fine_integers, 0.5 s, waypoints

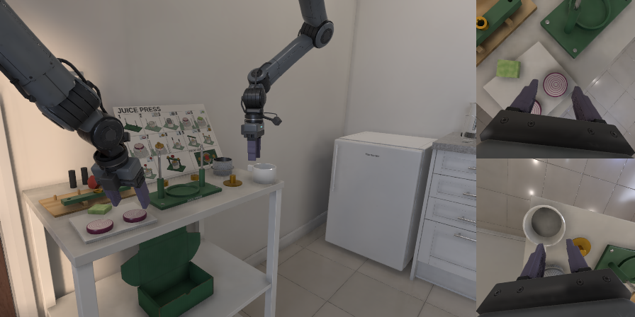R 192 -280 96, -3 0 -100, -40 91 1, 42. L 173 204 62, 24 -35 -90, -82 -57 0, 67. Base. Camera -475 495 334, 68 -70 -24, -72 -70 1
19246,-27996,9620,6430,-30473,-36,4187,17333,20411,6237,25542,-13339,5704,6700,0,0,0

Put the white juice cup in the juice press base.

23278,-30281,9139,1755,-31011,4,4188,17331,20412,6237,25540,-13339,5698,6700,-3,-8,2
